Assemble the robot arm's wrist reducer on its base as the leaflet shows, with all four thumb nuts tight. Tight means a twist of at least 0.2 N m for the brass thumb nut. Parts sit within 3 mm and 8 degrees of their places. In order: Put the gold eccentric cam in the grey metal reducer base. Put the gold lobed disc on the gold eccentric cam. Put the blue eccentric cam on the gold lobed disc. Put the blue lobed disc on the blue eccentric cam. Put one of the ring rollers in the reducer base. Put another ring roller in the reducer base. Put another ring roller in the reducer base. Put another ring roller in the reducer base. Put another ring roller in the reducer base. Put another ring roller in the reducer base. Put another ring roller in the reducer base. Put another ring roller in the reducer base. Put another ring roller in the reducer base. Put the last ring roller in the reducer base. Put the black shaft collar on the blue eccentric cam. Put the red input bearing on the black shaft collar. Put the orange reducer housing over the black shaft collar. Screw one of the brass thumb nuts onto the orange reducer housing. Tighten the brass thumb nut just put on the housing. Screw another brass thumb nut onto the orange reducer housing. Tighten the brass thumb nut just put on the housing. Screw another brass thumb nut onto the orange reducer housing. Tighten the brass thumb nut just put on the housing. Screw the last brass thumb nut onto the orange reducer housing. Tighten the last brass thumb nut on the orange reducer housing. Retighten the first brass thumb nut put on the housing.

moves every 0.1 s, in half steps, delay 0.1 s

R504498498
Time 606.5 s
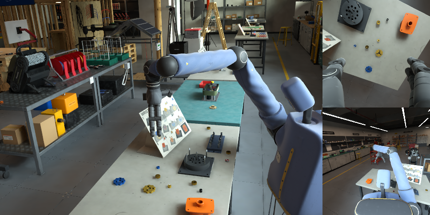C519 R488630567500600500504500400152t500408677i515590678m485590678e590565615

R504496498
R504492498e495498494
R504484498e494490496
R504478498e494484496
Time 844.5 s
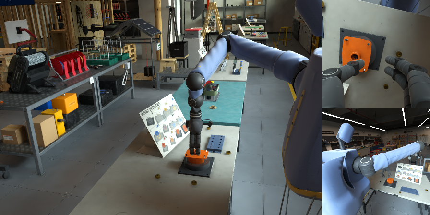C519 R537678592500600499485499401048t500460676i515530678m485531678e592553679

R491508433500486500500t500503500i500499500m500499500
R491516437502486499500t500505499i500493499m500494499e439506459
R490522440503486501500t500502500i500498500m500498500e442508460
R492528444501488502500t500504500m500499500e448520464
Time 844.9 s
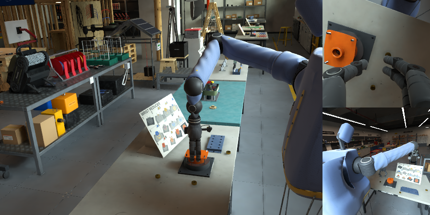C519 R535681579500600500496500400036t500468676i515526678m485526678e578554670

R494534452500490500500t500503501e460528473
R494538462500492500500t500506499i500495499m500495499e467530479
R496542471500494500500t500513496i500489497m500489497e475534486
R498536479498496501500t500500501i500501500m500501500e485530492
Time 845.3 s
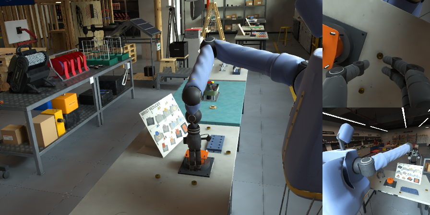C519 R533689570500600500503500400028t500473676i515524677m485524677e567558662

R500534487
R500528491501498502500t500494502i500507502m500507502
R500522496
R501514497t500499500
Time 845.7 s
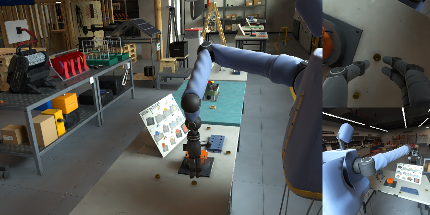C519 R532697568500600500505500400030t500473677i515526678m485526678e563564659

hold
hold
hold
R503504496500492500500
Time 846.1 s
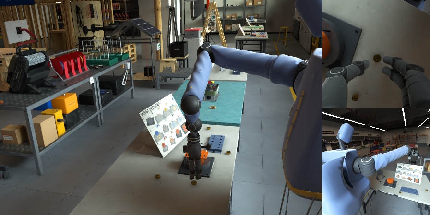C519 R532698568500600500505500400032t500472677i515526678m485526678e563565659

R504514496499486498500
R505524497499490498500
R502530499
R501532497
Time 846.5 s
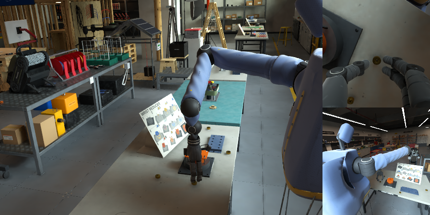C519 R533702568501600500511500401032t500472677i515526678m485526678e562568659

R501528497
R501520497e502516504
R501514497e502510504
R501506497e501504502
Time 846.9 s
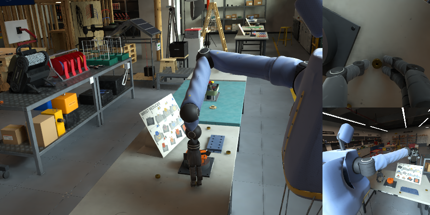C519 R533708568501600500511500401032t500472677i515526678m485526678e562572659

R501502497
hold
hold
Rt500509500i500492500m500492500
Rt500512500i500488500m500488500
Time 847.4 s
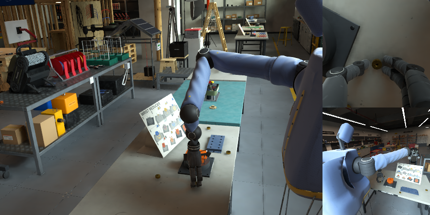C519 R533709568500600500511500401032t500472677i515526678m485526678e561572658

Rt500512500i500488500m500488500
R503502496t500503499i500498499m500498499
Rt500505497i500498498m500498498
Rt500509495i500495497m500496497
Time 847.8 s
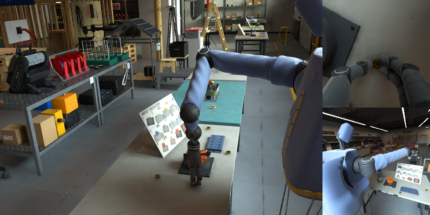C519 R533708568500600500511500401016t500479678i515518679m485518679e561572658

R503498496m500495498
R504492498t500509497i500493498m500494498
R502484499t500508498
R501476497
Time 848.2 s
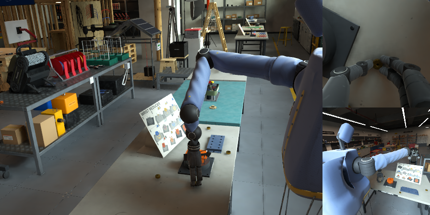C519 R533708568500600500511500401015t500481675i515519678m485518677e561572659

R501472497
R501468497
R501472497
R501484497
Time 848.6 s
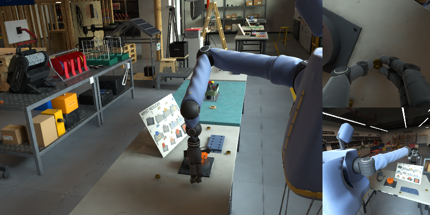C519 R533704568500600500511500401015t500481676i515519678m485518677e562569659

hold
hold
hold
R504478500500486500500
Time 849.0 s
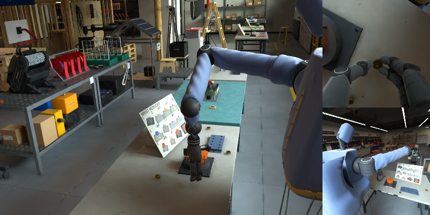C519 R533702568500600500511500401015t500481676i515519678m485518677e563568659

R507458505500470500500e518466513
R509452513501448502500e525458519
R514456520500426500500e531460522
R516462523500414500500e534466523
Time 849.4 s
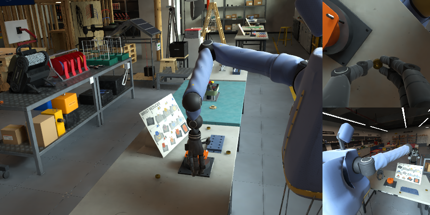C519 R534695570500600500532500405015t500481676i515519678m485518677e565562661

R516468523500410500500e534472523
R514474524502410499500e531476522
R515478526502410499500e534480523
R516480523500410500500e537480524
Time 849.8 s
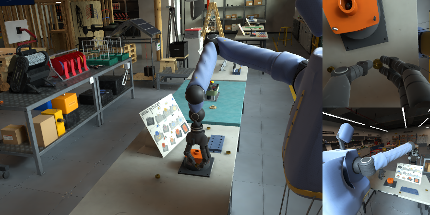C519 R537688576500600499588500452015t500481676i515519678m485518677e572555666

R516482523500408500500e533482521
R516482523502410499500e531486522
R517484525502410499500e533488521
R517488525500412500500e539490523
